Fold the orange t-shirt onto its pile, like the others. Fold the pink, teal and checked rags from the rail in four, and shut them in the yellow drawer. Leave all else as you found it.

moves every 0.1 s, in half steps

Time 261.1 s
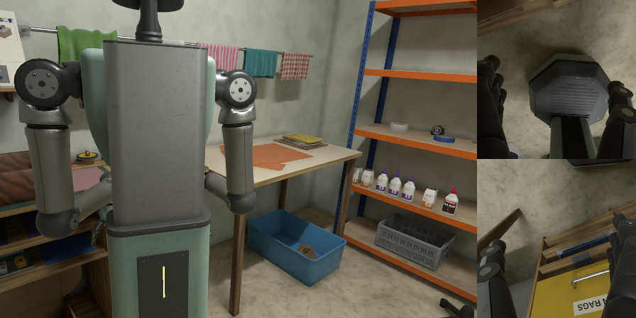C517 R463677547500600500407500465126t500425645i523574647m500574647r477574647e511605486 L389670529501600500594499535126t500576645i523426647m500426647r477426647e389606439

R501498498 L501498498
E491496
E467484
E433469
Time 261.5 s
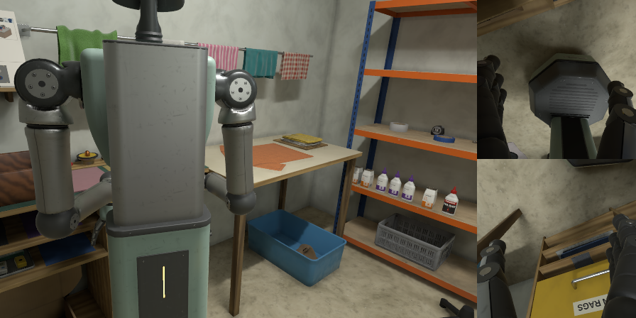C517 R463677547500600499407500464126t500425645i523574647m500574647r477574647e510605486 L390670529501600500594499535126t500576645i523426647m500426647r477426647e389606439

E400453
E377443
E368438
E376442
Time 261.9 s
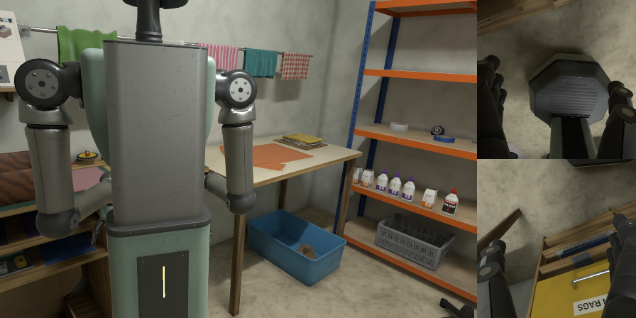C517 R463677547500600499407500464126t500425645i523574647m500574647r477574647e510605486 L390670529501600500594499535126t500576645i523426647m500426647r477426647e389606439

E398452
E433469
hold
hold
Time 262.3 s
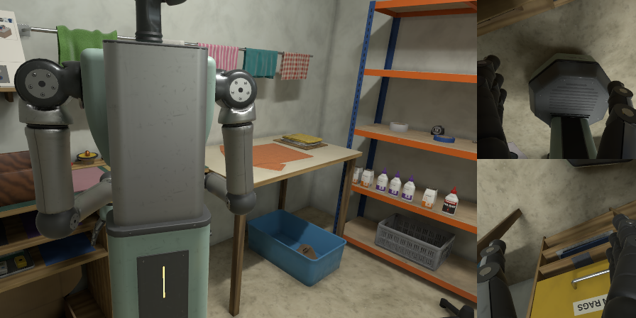C517 R463677547500600499407500464126t500425645i523574647m500574647r477574647e510605486 L390670529501600500594499535126t500576645i523426647m500426647r477426647e389606439

hold
hold
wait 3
E511495
E536486
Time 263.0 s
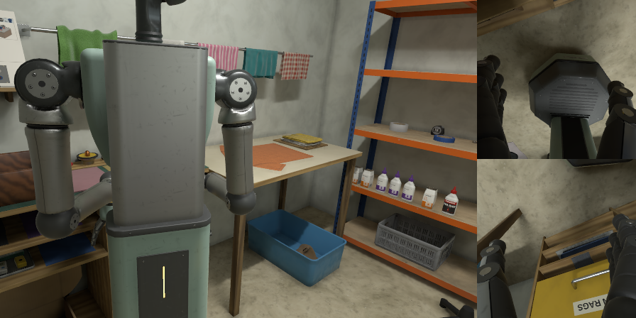C517 R463677547500600499407500464126t500425645i523574647m500574647r477574647e510605486 L390670529501600500594499535126t500576645i523426647m500426647r477426647e389606439

E570473
E602460
E625451
E633448
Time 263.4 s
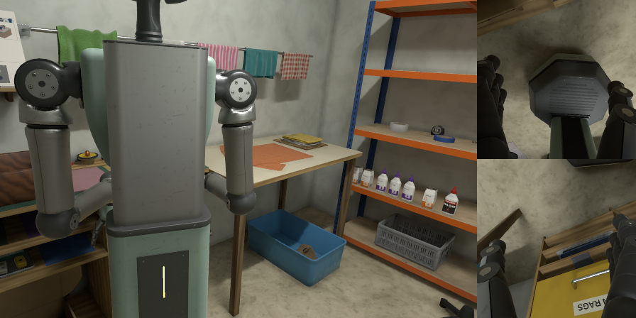C517 R463677547500600499407500464126t500425645i523574647m500574647r477574647e510605486 L390670529501600500594499535126t500576645i523426647m500426647r477426647e389606439

E624452
E602461
E567474
hold
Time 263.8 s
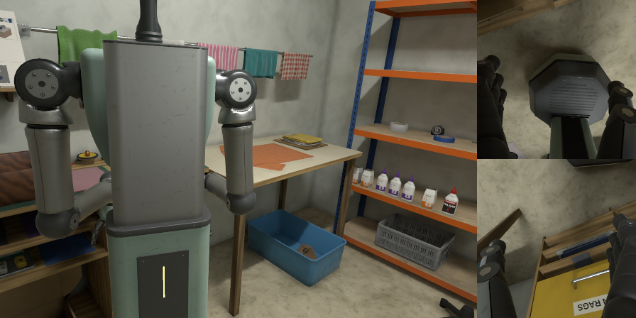C517 R463677547500600499407500464126t500425645i523574647m500574647r477574647e510605486 L390670529501600500594499535126t500576645i523426647m500426647r477426647e389606439

hold
hold
hold
hold
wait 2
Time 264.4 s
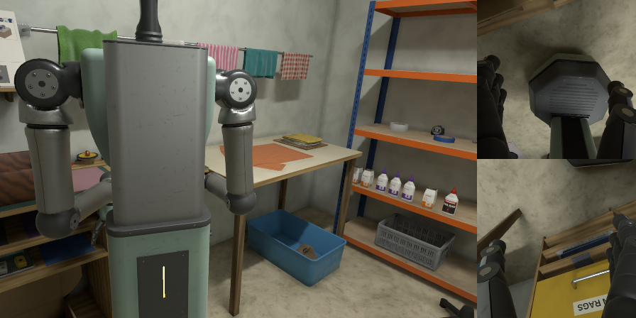C517 R463677547500600499407500464126t500425645i523574647m500574647r477574647e510605486 L390670529501600500594499535126t500576645i523426647m500426647r477426647e389606439

B497496505
B490488515
B482476529
B474466541
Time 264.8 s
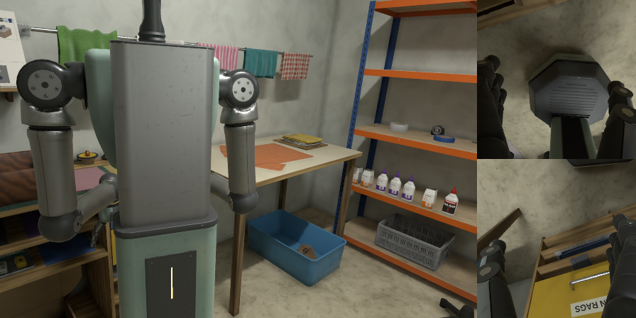C517 R464677546501600499408500462126t500425645i523574647m500574647r477574647e515605486 L390670526501600500593499538126t500576645i523426647m500426647r477426647e396606434

B469458550
B465453556
L499500502 B464451559
R499500502 B465453558
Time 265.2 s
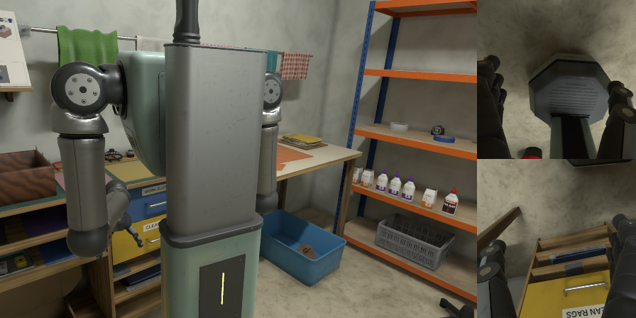C517 R472677540500600500416500446126t500425645i523574647m500574647r477574647e531605490 L404670507501600501585499553126t500576645i523426647m500426647r477426647e422606419

B469457552
B473463545
B480472534
B488484520
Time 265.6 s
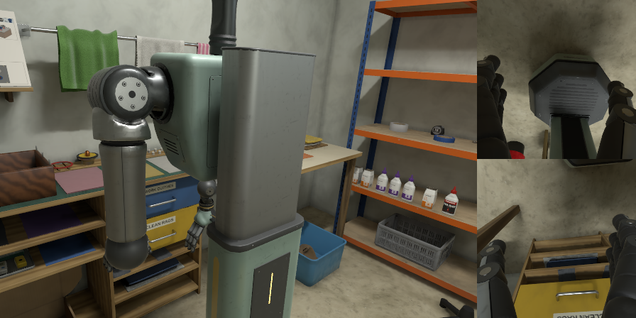C517 R478677538500600500423500436126t500425645i523574647m500574647r477574647e543605496 L415670496500600501577500564126t500576645i523426647m500426647r477426647e445606410

hold
hold
hold
hold
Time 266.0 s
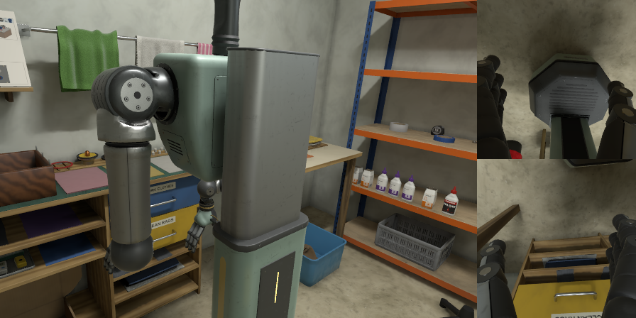C517 R478677537501600500425500434126t500425645i523574647m500574647r477574647e544605496 L416670494501600501576499565126t500576645i523426647m500426647r477426647e447606410

hold
hold
hold
hold
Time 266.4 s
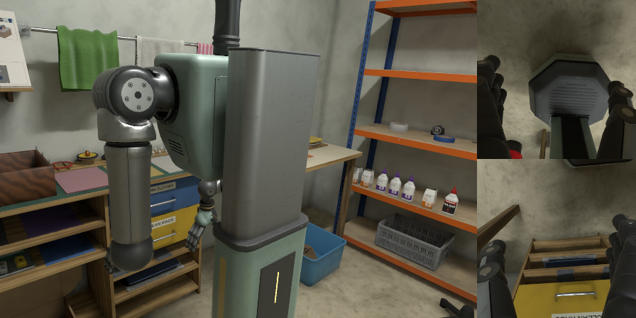C517 R479677537500600500425500434126t500425645i523574647m500574647r477574647e545605496 L416670494500600501576499565126t500576645i523426647m500426647r477426647e447606410

hold
hold
hold
R501492498e500494500 L501492498e500494500
R501482498e500484500 L501482498e500484500
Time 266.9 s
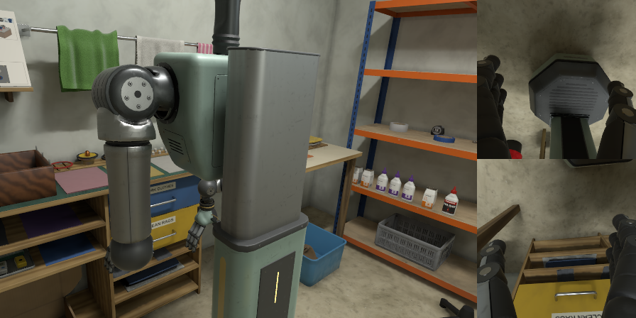C517 R479676537500600500425500434126t500425645i523574647m500574647r477574647e544605496 L416669494500600501576499565126t500576645i523426647m500426647r477426647e447605410

R498472499e500474503 L500474497e500474503
R500464500e500464503 L501466498e500464503
R501456498e497458500 L500456500e499458502
R501450498e489458491 L500448500e497458500
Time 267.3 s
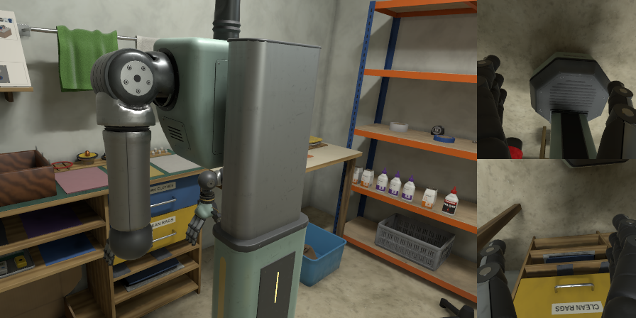C517 R479668537500600500425500434126t500425645i523574647m500574647r477574647e544597496 L416660494500600500576499565126t500576645i523426647m500426647r477426647e447598410

R501448498e486462485 L501448498e497460500
R501454498e492460493 L501454498e500460500
R500454500e493460496 L500454500e500458500
R500458500e500458503 L500458500e500458503
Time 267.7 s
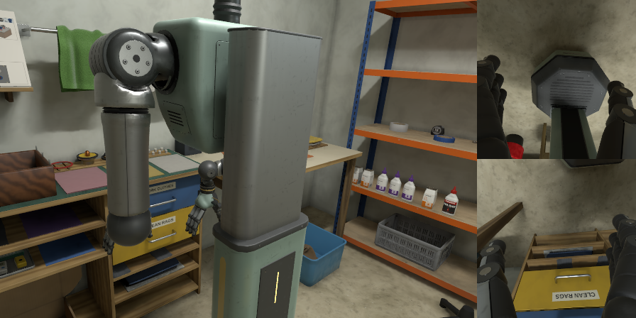C517 R479657537500600500425500434126t500425645i523574647m500574647r477574647e542589493 L416650494500600501576499565126t500576645i523426647m500426647r477426647e447589409

R501458498e502458504 L501460498e500458503
R501458498e499458502 L501458498e500458500
R501458498e500458503 L501458498e500460500
R501458498e499458502 L500458497e499458502
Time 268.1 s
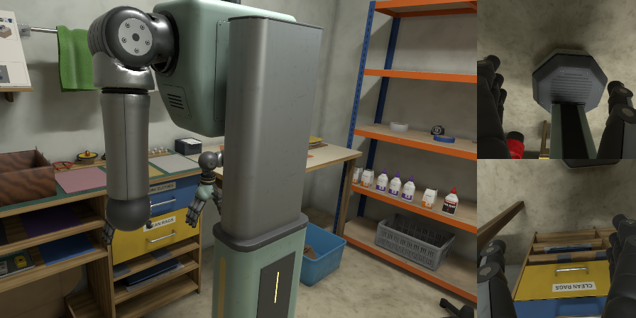C517 R479648537500600500425500434126t500425645i523574647m500574647r477574647e542580494 L416641494500600501576499565126t500576645i523426647m500426647r477426647e447580409

R501460498e502460504 L501460498e500460503
R500458497e498460499 L500458500e499460502
R500458500e499460502 L500458500e502460501
R501458498e499460502 L501458498e500460500
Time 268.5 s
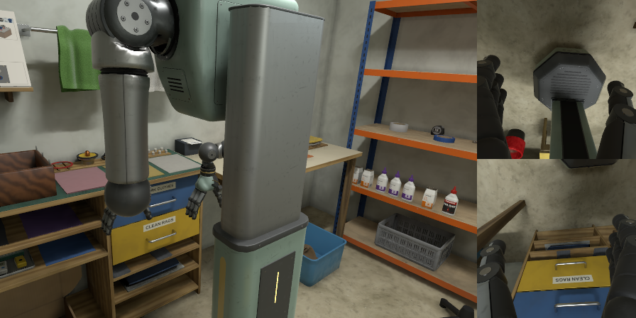C517 R479641537500600500425500434126t500425645i523574647m500574647r477574647e542571494 L416634494500600500576499565126t500576645i523426647m500426647r477426647e447571409

R501458498e497460500 L501458498e500460500
R500462497e503460503 L500462497e500460503
R500458500e500460500 L500460497e500460503
R501458498e500458503 L501458498e500460503
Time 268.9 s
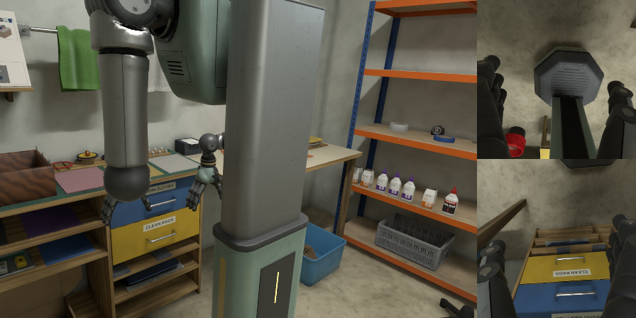C517 R479631538500600500425500434126t500425645i523574647m500574647r477574647e542562493 L416624494501600501576499565126t500576645i523426647m500426647r477426647e447562409

R501458498e502458504 L501458498e500458500
R501458498e500458503 L501458498e500458500
R501458498e499458502 L501458498e500458503
R500460497e502458504 L500460500e500460503
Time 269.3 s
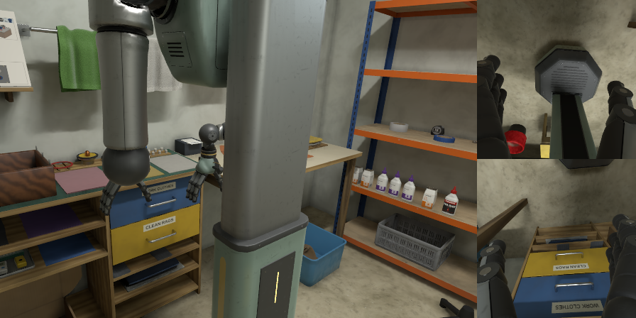C517 R479622537500600500425500434126t500425645i523574647m500574647r477574647e542553494 L416615494500600501576499565126t500576645i523426647m500426647r477426647e447553409

R500464500e508458512 L500464500e503460503
R500472500e514460517 L501472498e503462503
R501482498e511474512 L501484498e503476503
L501494498
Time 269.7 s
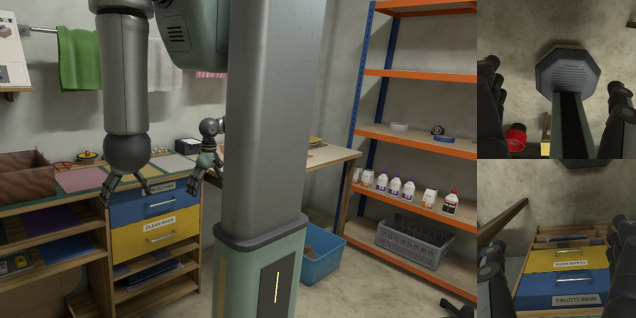C517 R479617537501600500425500434126t500425645i523574647m500574647r477574647e545545496 L416610494500600500576499565126t500576645i523426647m500426647r477426647e448546410

hold
hold
hold
hold
E497503
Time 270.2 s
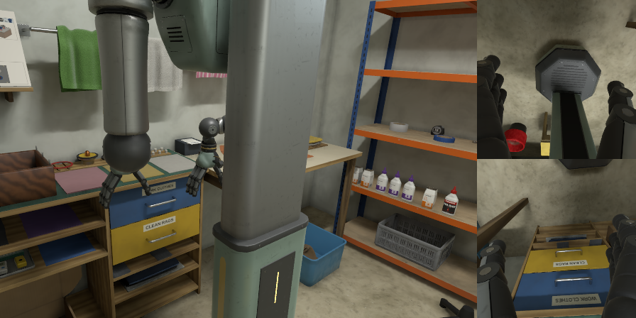C517 R479617537500600500425500434126t500425645i523574647m500574647r477574647e545545496 L416610494500600501576499565126t500576645i523426647m500426647r477426647e448546410

E479520
E449547
E416577
E396596
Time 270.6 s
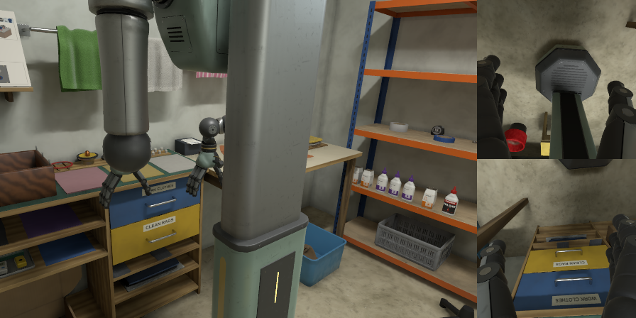C517 R479617537500600500425500434126t500425645i523574647m500574647r477574647e545545496 L416610494500600501576499565126t500576645i523426647m500426647r477426647e448546410

E394597
E413580
E446549
hold
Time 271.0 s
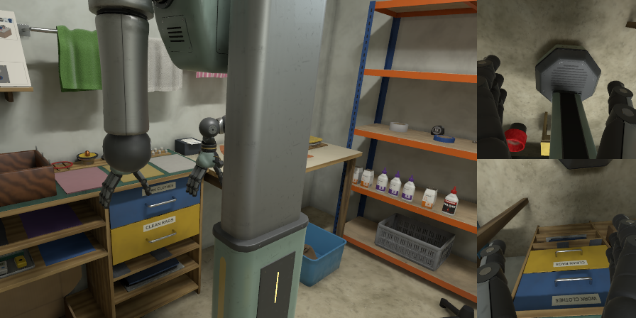C517 R479617537500600500425500434126t500425645i523574647m500574647r477574647e545545496 L416610494500600500576499565126t500576645i523426647m500426647r477426647e448546410

hold
hold
hold
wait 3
R500498500500504500500
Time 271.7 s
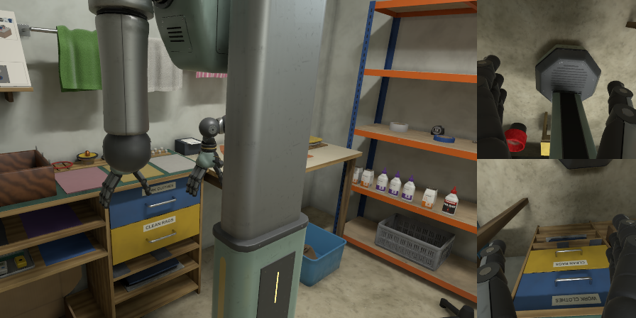C517 R479617537500600500425500434126t500425645i523574647m500574647r477574647e545545496 L416610494500600501576499565126t500576645i523426647m500426647r477426647e447546410

R498494504502516502500
R493486507506532503500
R493480511508546505500
R490474515507560507500
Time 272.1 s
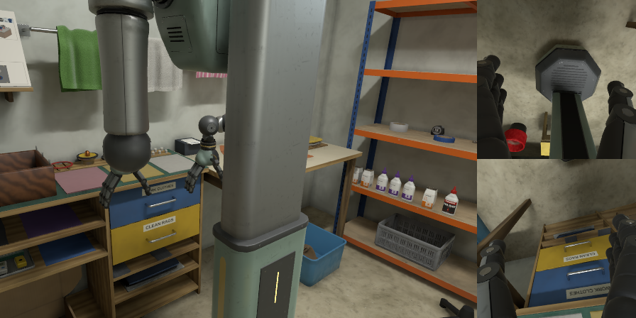C517 R477615539498600503412500452126t500425645i523574647m500574647r477574647e546545494 L416610494500600500576499565126t500576645i523426647m500426647r477426647e447546410

R494468517507574509500
R496460522507586513500
R500454522506596515500
R503448523506604517500
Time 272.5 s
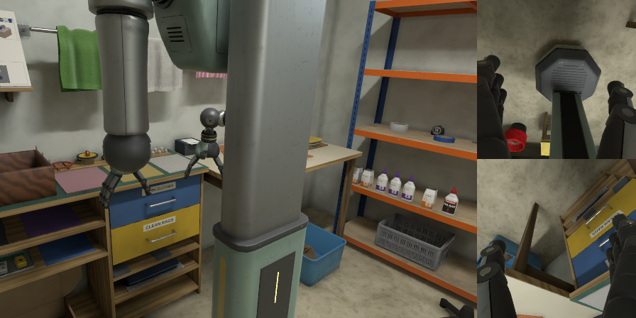C517 R476608544494599509400494504126t500425645i523574647m500574647r477574647e547545488 L416610494500600500576499565126t500576645i523426647m500426647r477426647e447546410

R512442521504610521500
R520440520502614522500
R526438517497616524500
R531438512495614526500e520492466
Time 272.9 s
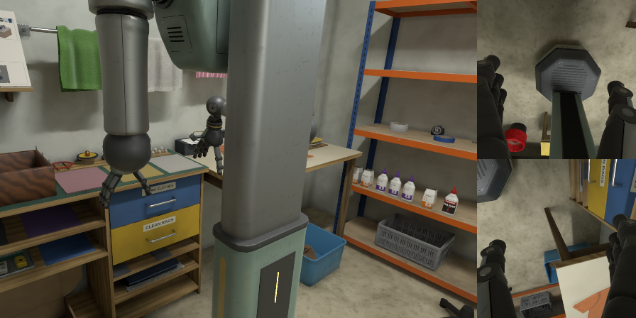C517 R479594549490598517448480583126t500425645i523574647m500574647r477574647e551544480 L416610494500600500576499565126t500576645i523426647m500426647r477426647e448546410

R534440506493610527500e525490471
R536442502493606527500e525490473
R536446498491598527500e519492474
R534452498489588525500e516492480
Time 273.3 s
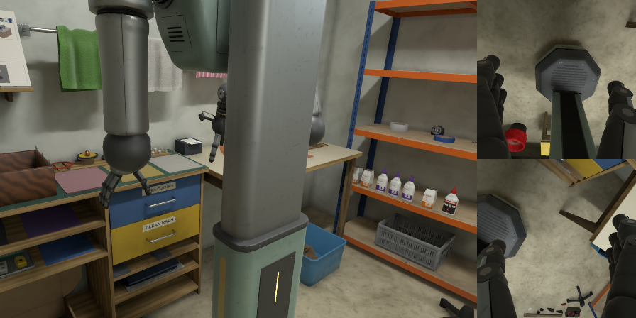C517 R486583550485597521518482597126t500425645i523574647m500574647r477574647e555542472 L416610494500600500576499565126t500576645i523426647m500426647r477426647e448546410

R531460495490576521500e516492484
R527468493492562517500e515492488
R523474495492548515500e513496489
R517480494495534511500e509496493
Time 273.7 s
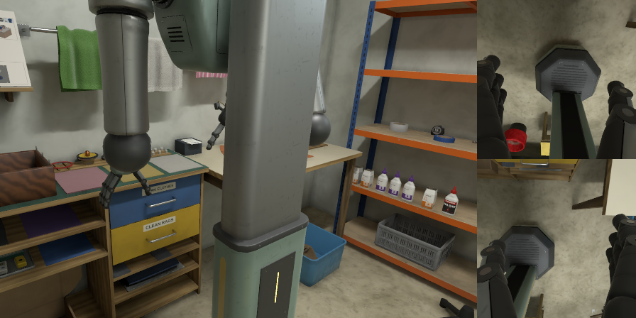C517 R492575549481596522567496574126t500425645i523574647m500574647r477574647e557540468 L416610494500600500576499565126t500576645i523426647m500426647r477426647e448546410

R509490495498518504500e506498499
R504496498500506500500e504500502
Re502500504
hold
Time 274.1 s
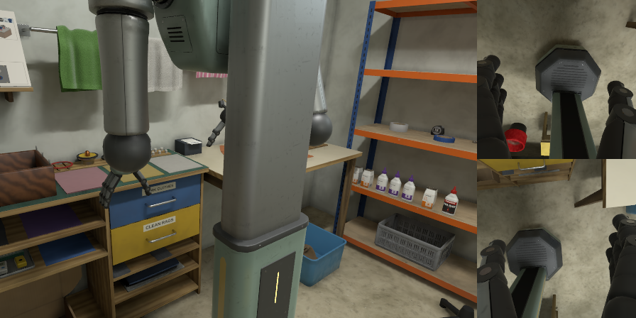C517 R493573549481596522576500565126t500425645i523574647m500574647r477574647e558540468 L416610494500600500576499565126t500576645i523426647m500426647r477426647e447546410

hold
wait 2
R500498496
hold
R500498496
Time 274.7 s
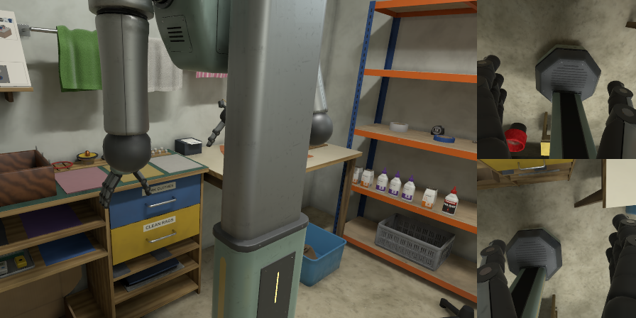C517 R493573549481596522576500566126t500425645i523574647m500574647r477574647e558540468 L416610494500600501576499565126t500576645i523426647m500426647r477426647e448546410

hold
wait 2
Li500498499r500498499
Li500490495r500490495
Li500486493r500486493
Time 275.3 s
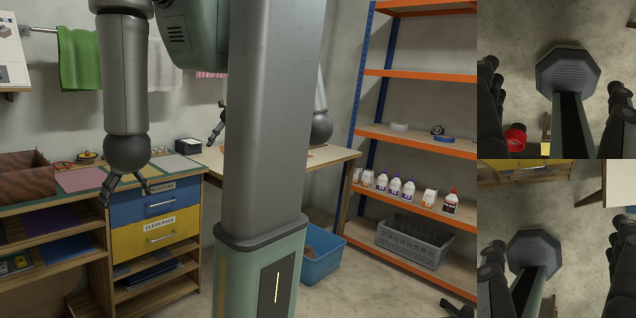C517 R493573549481596522576500566126t500425645i523574647m500574647r477574647e558540468 L416610494500600500576499565126t500576645i523423645m500426647r477423645e447546410

Li500480489r500480489
Li500485491r500485491
Li500487491r500487491
Li500491493r500491493
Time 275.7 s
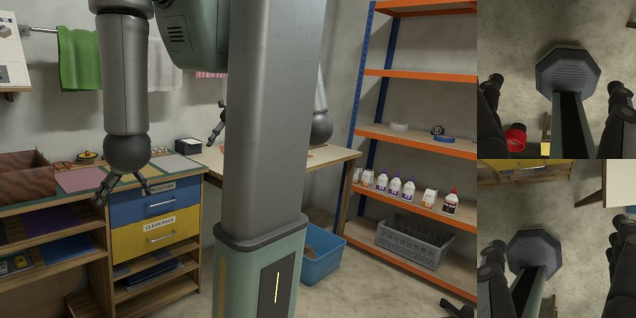C517 R493573549481596522576500566126t500425645i523574647m500574647r477574647e558540468 L416610494500600500576499565126t500576645i523403634m500426647r477403634e447546410

hold
hold
Ri500502499r500503499
Ri500511495r500511495
Ri500517491r500517491
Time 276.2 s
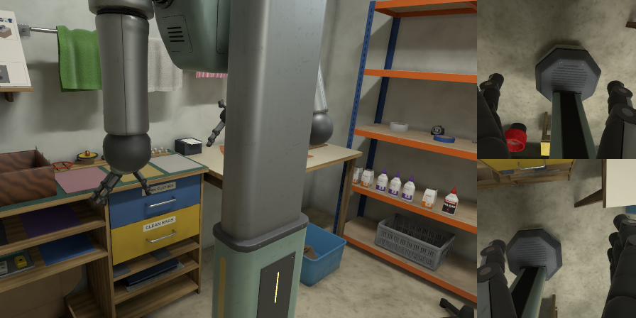C517 R493573549481596522576500566126t500425645i523575646m500574647r477575646e558540468 L416610494500600501576499565126t500576645i523399630m500426647r477399630e447546410

Ri500522487r500521487
Ri500516489r500516489
Ri500511492r500511492
Ri500507494r500507495
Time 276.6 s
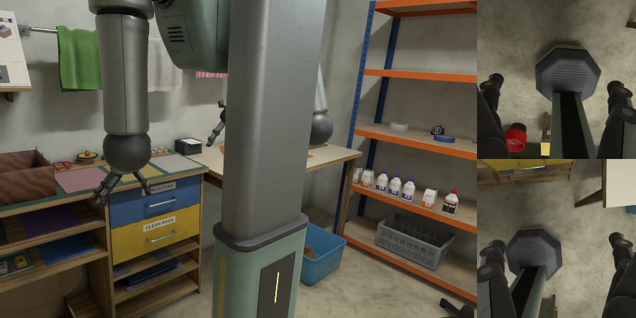C517 R493573549481596522576500566126t500424645i523598633m500574647r477598633e558540468 L416610494500600501576499565126t500576645i523399630m500426647r477399630e447546410

Rr500505496
hold
Rt500501500m500499500 L495488487502500502500t500499501m500502501
Rt500508503i500498502m500487504r500499500 L485470474506500505500t500492503i500501500m500513504r500501500
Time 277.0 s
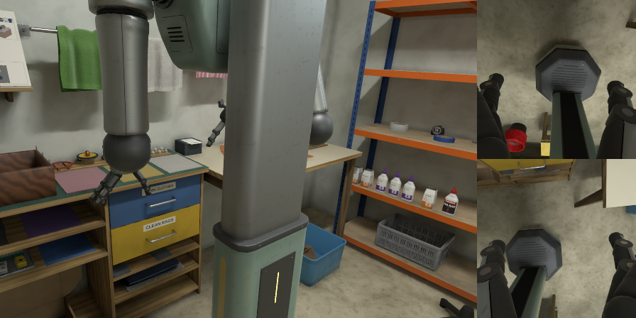C517 R493573549481596522576500566126t500424645i523602629m500574647r477601631e558540468 L416610494500600501576499565126t500576645i523399630m500426647r477399630e447546409

Rt500501500i500501500m500499500r500502498 L474450459509500507500t500498500i500499499m500502500r500499499
Rt500504499m500498499 L468436446511500509500t500496499m500502499
Rm500501498 L464430442511500511500t500496498m500499498
Rt500503499m500498499 L462430441511500511500t500498499m500502499
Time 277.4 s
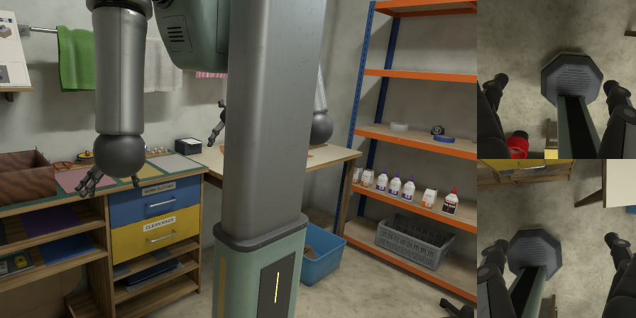C517 R493573549481596522576500566121t500430645i523603629m500568647r477599632e558540468 L409597483493599509576500565120t500570646i523400631m500432647r477400631e448544396

Rt500505499m500495499 L460428441513500512500t500496499m500505499
L462428441513500512500t500496500
Rt500507500m500494500 L466434446511500509500t500493500m500506500
Rt500508500m500495500 L467438450509500509500t500491500m500505500
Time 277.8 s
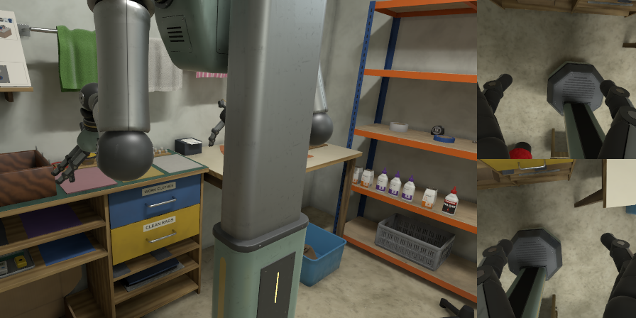C517 R493573549481596522576500566110t500435645i523603629m500563647r477599632e558540468 L400582471486597518576499565110t500565645i523399631m500438647r477399631e456541386

Rt500509500m500495500 L473448457507500509500t500491500m500505500
Rm500495500 L480460468505500507500m500505500
Rt500500499m500495500 L486476478504500504500t500501500m500505500
Rt500499500 Lt500501500
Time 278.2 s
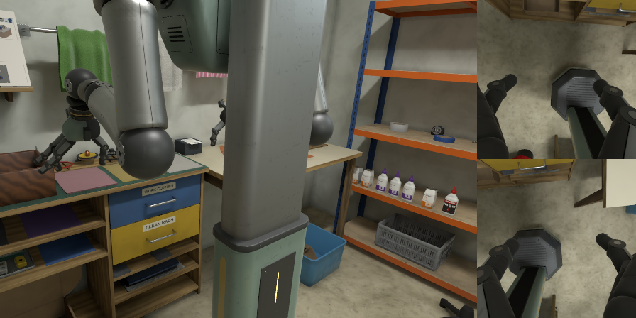C517 R493573549481596522576500566096t500443645i523603629m500556647r477599632e558540468 L395573464481596523576500565096t500557645i523399631m500444647r477399631e464540386

Rt500501500 L500498498t500499499
Rt500502501i500499501m500494501 Lt500497500m500507501
Rt500500501m500499500 Lt500489501i500501501m500519500r500501501
Rt500501500m500499500 Lt500499500i500498498m500499500r500498498 B500498500
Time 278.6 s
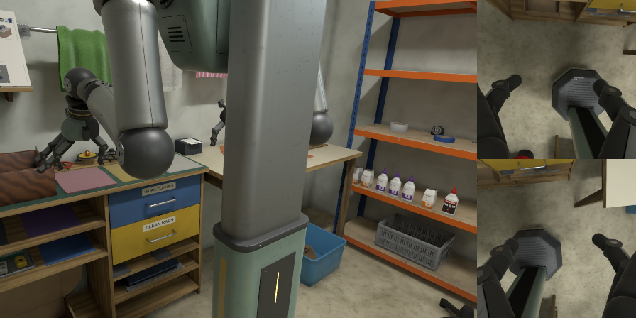C517 R493573549481596522576500566092t500442645i523603629m500553647r477599632e558540468 L395573463481596522576500565090t500556645i523399631m500449647r477399631e464539386

Rt500502500m500502500r500504496 B500493500
B500487500
R506500503i500500499m500501500 Li500497497r500497497 B500480500
B500473500
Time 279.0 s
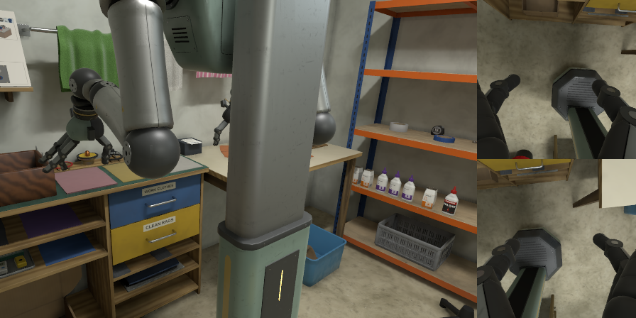C517 R496573551481596523575499566092t500444645i523602630m500554647r477599632e562540471 L398573465481596522576500565091t500555645i523400631m500447647r477400631e468539389

Ri500501499 B500466500
B500461500
B500455500
B500451501
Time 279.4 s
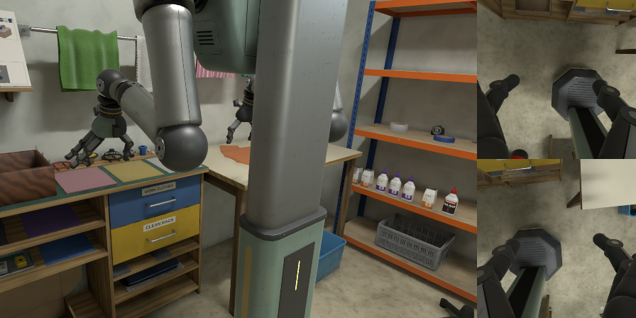C517 R508573561481596522576500566092t500444645i523603629m500554647r477599632e574540482 L410573476481596522576500565092t500556645i523400631m500446647r477400631e480539399

B500446501
B500442500
B500437500
B500436501
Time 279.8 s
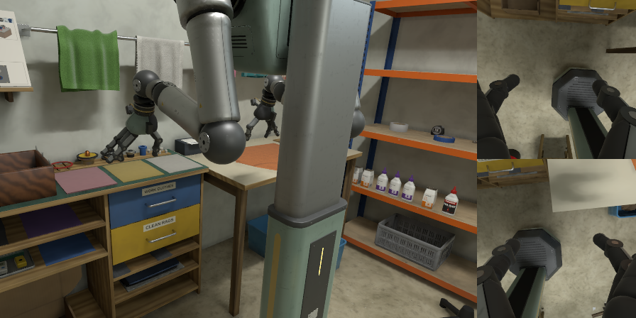C517 R529573579481596523575500566092t500444645i523603629m500554647r477599632e594540499 L431573494481596522576500565092t500556645i523400631m500446647r477400631e500539416

B500433501
B500430500
B500429500
B500428500
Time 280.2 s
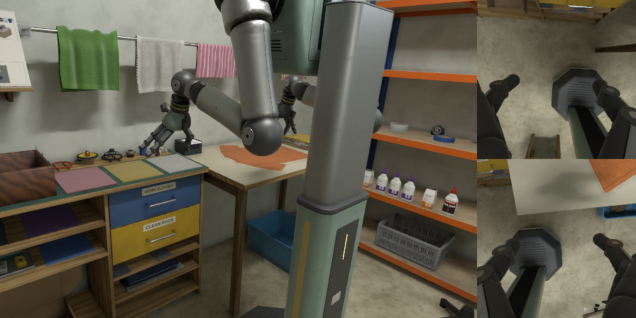C517 R548573596481596522575500566092t500444645i523603629m500554647r477599632e616540518 L450573511481596522576500565092t500556645i523400631m500446647r477400631e522539436

B500427501
B500429501
B500430500
B500432500
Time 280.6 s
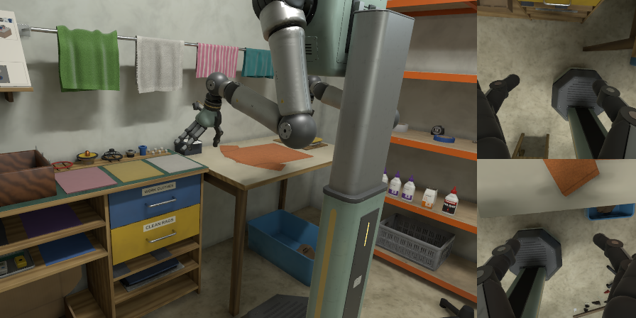C517 R575573620481596522575500566092t500444645i523603629m500554647r477599632e640540539 L477573534480596522575500566092t500556645i523400631m500446647r477400631e546539456

B500435501
B500437501
B500441500
B500445500
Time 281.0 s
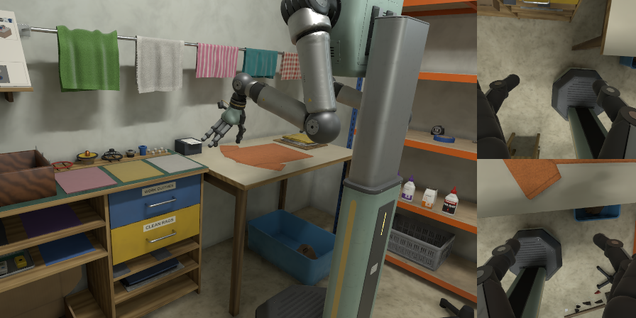C517 R596573638481596522575500566092t500444645i523603629m500554647r477599632e661540557 L498573552480596522575500566092t500556645i523400631m500446647r477400631e567539474

B500450500
B500455500
B500459500
B500465501
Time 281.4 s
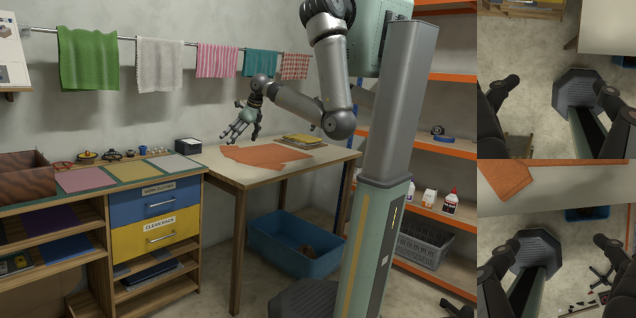C517 R610573650481596522575500566092t500444645i523603629m500554647r477599632e676540571 L512573564480596522575500566092t500556645i523400631m500446647r477400631e582539488

B500471501
B500478500
B500484500
B500491500
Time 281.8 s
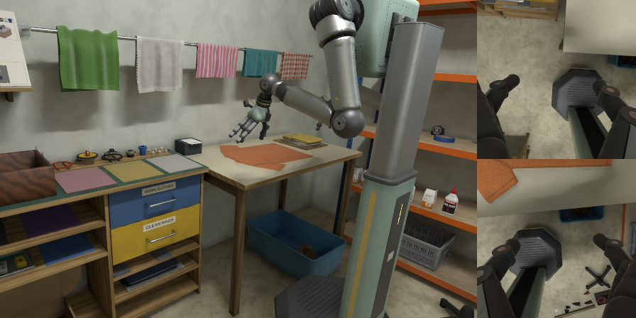C517 R618573658480596522575500566092t500444645i523603629m500554647r477599632e684540577 L521572572480596522575500566092t500556645i523400631m500446647r477400631e590539494

B501495500
B502490500
B503477500
B503462500
